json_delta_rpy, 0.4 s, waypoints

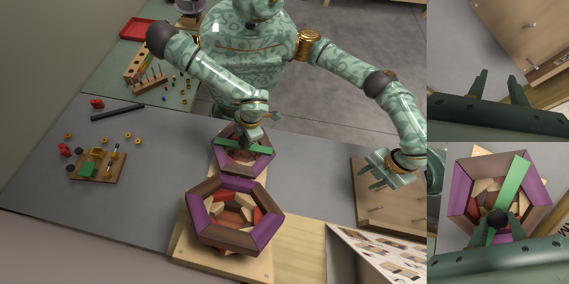R 485 -37 155, 0 0 -100, 94 34 0, 38. L 643 354 145, 0 0 -100, 93 37 0, 41. Base. Camera 852 -160 790, -50 2 -87, 4 100 -1

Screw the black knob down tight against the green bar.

{"right": {"position": {"x": -1.1, "y": -0.8, "z": -1.5}, "rotation": {"roll": 0.0, "pitch": 0.5, "yaw": 0.5}, "grip": 0.48}, "left": {"position": {"x": 0.1, "y": -0.3, "z": 0.1}}, "base": {"forward": -0.1, "left": 0.1, "turn_left": 0.0}}
